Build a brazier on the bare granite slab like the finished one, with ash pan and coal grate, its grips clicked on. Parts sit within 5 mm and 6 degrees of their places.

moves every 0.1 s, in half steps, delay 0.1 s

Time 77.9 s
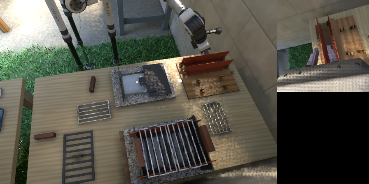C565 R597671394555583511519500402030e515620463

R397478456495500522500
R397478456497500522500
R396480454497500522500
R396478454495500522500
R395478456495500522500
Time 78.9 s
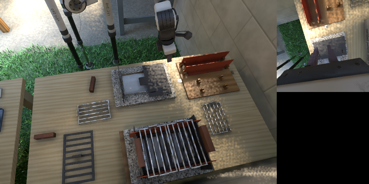C565 R541658371521598504518500402030e516612457

R403478459497500520500e497466470
R415480463497500518500e497472472
R435486472498500514500
R457492480498500510500
R480496491
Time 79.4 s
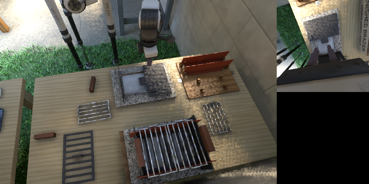C565 R517652361505600502518501402030e515607449

hold
hold
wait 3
R500502500
hold
hold
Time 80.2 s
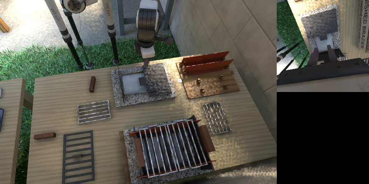C565 R515652360503600501518501402030e516607449

hold
R500524500500500500540
R498550498
R498570498
R496580498
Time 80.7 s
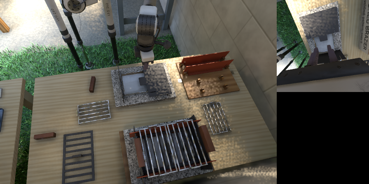C565 R515659360503600501518501402030e516609449

R496586500
R496586500
R498584500
R498580498498498500500
R498564500
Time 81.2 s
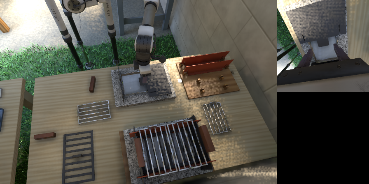C565 R514682360503600501518501402070e518620449

R498548500
R500538500
R500532500
R500528500
R500526500e504520496
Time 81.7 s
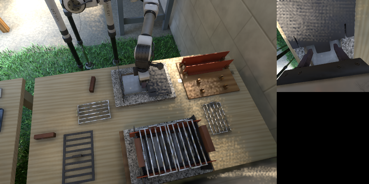C565 R513694360503600500519500402070e519626449

R500516500
hold
hold
R500500500
R500500500500500500497
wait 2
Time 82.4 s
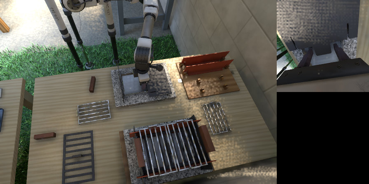C565 R513697360503600500519500402070e519629449

hold
hold
R500500500500500500497
hold
R500500500500500500497
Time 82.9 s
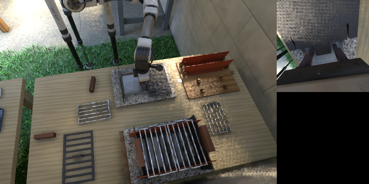C565 R513697360503600500519500402064e519629449

hold
R500500500500500500497
hold
R500500500500500500497
hold
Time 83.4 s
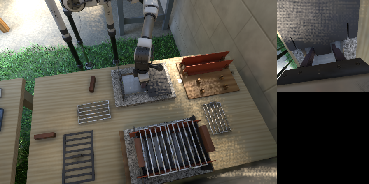C565 R513697360503600500519500402055e519629449

R500500500500500500497
hold
R500500500500500500497
hold
R500500500500500500497
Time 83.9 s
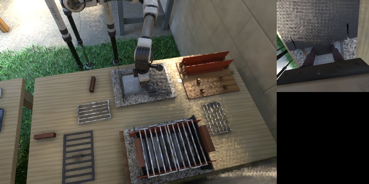C565 R513697360503600500519500402050e519629449

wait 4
R502482500
R504462502
R510452502
R512452502
R516454503
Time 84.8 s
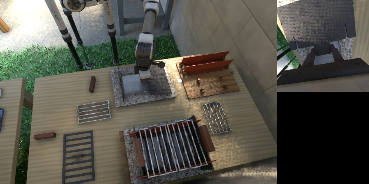C565 R515690360503600500519500402050e519626449

R520456503
R524458505
R528458505
R530462505
R534464505500500498500
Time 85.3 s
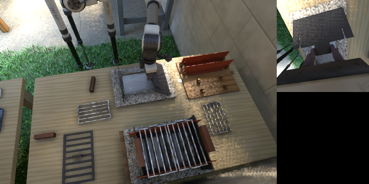C565 R521679361503600500518500402050e518620451

R536466507
R540470507
R542474507
R542478509
R544480510
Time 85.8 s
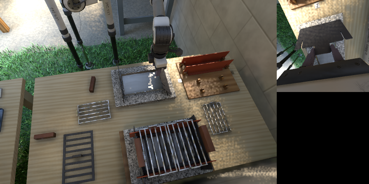C565 R531671363503600500518500402050e518616452

R546484510
R546488510
R546492508
R542496507
R536500507
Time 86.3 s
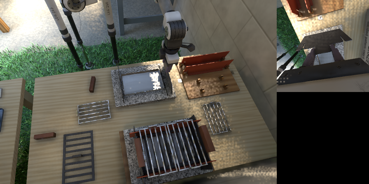C565 R543667365503600500518500402050e517615452

R522504505
R508504502
R502504500
hold
R500504500500500500490
hold
R500502500
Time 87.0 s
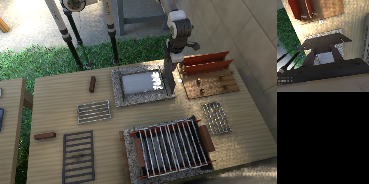C565 R547667366503600500518500402050e517615451

R500496500
R498488500
R492486498500498504500
R486488496500498510500
R484494495500498514500
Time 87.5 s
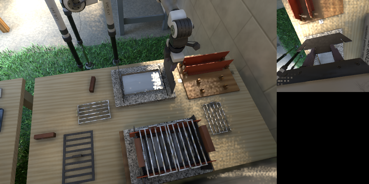C565 R546665366502600500519500402049e517614451

R486496496498498512500
R492496498498498506500
R498494500
R500494500
hold
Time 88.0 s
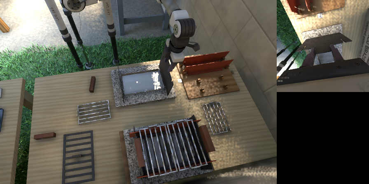C565 R544665365493600499521501402049e518616450

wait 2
R498498500
R496502500
R496504502
R498506502
R500506500
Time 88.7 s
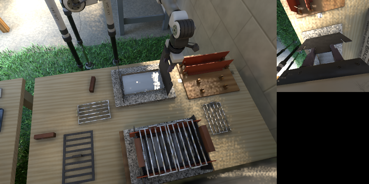C565 R543666365493600499521501402049e518616450

R500506500
R500506500500500502500e502512498
R500506500
R500506500
R498506500
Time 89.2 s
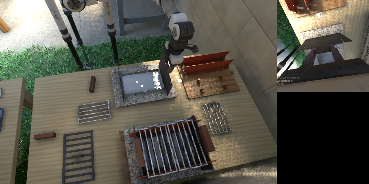C565 R543669365493600499521501402049e518618450

R498506502
R500506502
R500504500
hold
hold
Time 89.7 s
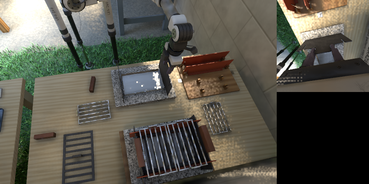C565 R543671365493600499521500402049e518619451

R500498500
hold
hold
hold
R500496500
hold
hold
hold
R500500500500500500516
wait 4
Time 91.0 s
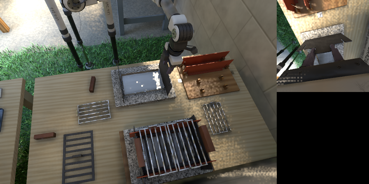C565 R543671365493600499521500402054e518619451

hold
R500496500
R498478500
R502456500502500498500
R516434509502500494500
